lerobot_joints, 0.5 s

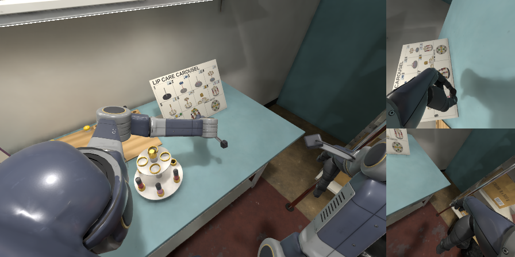R joints -32 44 20 113 -24 -115 -5, 479 -115 257, 0 0 -100, 100 0 0, 96, tips 15 -12 123, 21 106 124, 4 106 125, -13 107 122, -28 104 102. L joints 47 71 -104 83 21 -75 50, 572 347 72, -7 56 -83, -99 -11 0, 5, tips 15 -32 124, 16 -60 125, 6 -44 66, -10 -41 58, -21 -40 53. Torso joints 622. Base. Head 34 45. Camera 102 47 665, 58 39 -71, 56 -83 0
{"right_j1.pos": -32.1, "right_j2.pos": 43.5, "right_j3.pos": 19.7, "right_j4.pos": 113.4, "right_j5.pos": -23.6, "right_j6.pos": -115.2, "right_j7.pos": -4.7, "right_grip.pos": 100, "right_thumb_x.pos": 15.0, "right_thumb_y.pos": -12.0, "right_thumb_z.pos": 123.1, "right_index_x.pos": 21.1, "right_index_y.pos": 105.6, "right_index_z.pos": 124.2, "right_middle_x.pos": 4.0, "right_middle_y.pos": 106.3, "right_middle_z.pos": 125.3, "right_ring_x.pos": -12.5, "right_ring_y.pos": 106.7, "right_ring_z.pos": 121.6, "right_little_x.pos": -28.1, "right_little_y.pos": 104.4, "right_little_z.pos": 102.2, "left_j1.pos": 47.1, "left_j2.pos": 71.0, "left_j3.pos": -104.3, "left_j4.pos": 82.7, "left_j5.pos": 21.4, "left_j6.pos": -75.0, "left_j7.pos": 49.5, "left_grip.pos": 5, "left_thumb_x.pos": 14.8, "left_thumb_y.pos": -31.9, "left_thumb_z.pos": 124.4, "left_index_x.pos": 15.5, "left_index_y.pos": -60.1, "left_index_z.pos": 125.4, "left_middle_x.pos": 6.2, "left_middle_y.pos": -43.7, "left_middle_z.pos": 65.7, "left_ring_x.pos": -9.6, "left_ring_y.pos": -40.7, "left_ring_z.pos": 57.7, "left_little_x.pos": -21.3, "left_little_y.pos": -40.2, "left_little_z.pos": 52.6, "t1.pos": 622.0, "forward.pos": 0.0, "left.pos": 0.0, "turn_left.pos": 0.0, "pan.pos": 33.9, "tilt.pos": 45.4}

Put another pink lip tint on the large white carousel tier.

{"right_j1.pos": -32.0, "right_j2.pos": 43.5, "right_j3.pos": 19.7, "right_j4.pos": 113.2, "right_j5.pos": -23.5, "right_j6.pos": -115.1, "right_j7.pos": -4.8, "right_grip.pos": 100, "right_thumb_x.pos": 14.9, "right_thumb_y.pos": -12.0, "right_thumb_z.pos": 123.1, "right_index_x.pos": 21.1, "right_index_y.pos": 105.6, "right_index_z.pos": 124.3, "right_middle_x.pos": 3.9, "right_middle_y.pos": 106.3, "right_middle_z.pos": 125.3, "right_ring_x.pos": -12.6, "right_ring_y.pos": 106.7, "right_ring_z.pos": 121.6, "right_little_x.pos": -28.2, "right_little_y.pos": 104.3, "right_little_z.pos": 102.2, "left_j1.pos": 73.7, "left_j2.pos": 78.2, "left_j3.pos": -103.2, "left_j4.pos": 96.9, "left_j5.pos": 53.7, "left_j6.pos": -45.4, "left_j7.pos": 17.9, "left_grip.pos": 0, "left_thumb_x.pos": 16.6, "left_thumb_y.pos": -49.7, "left_thumb_z.pos": 118.7, "left_index_x.pos": 18.7, "left_index_y.pos": -43.9, "left_index_z.pos": 119.5, "left_middle_x.pos": 6.3, "left_middle_y.pos": -44.8, "left_middle_z.pos": 62.4, "left_ring_x.pos": -10.4, "left_ring_y.pos": -42.4, "left_ring_z.pos": 55.7, "left_little_x.pos": -21.5, "left_little_y.pos": -41.6, "left_little_z.pos": 50.5, "t1.pos": 621.8, "forward.pos": 0.0, "left.pos": -0.1, "turn_left.pos": 0.0, "pan.pos": 33.9, "tilt.pos": 45.4}
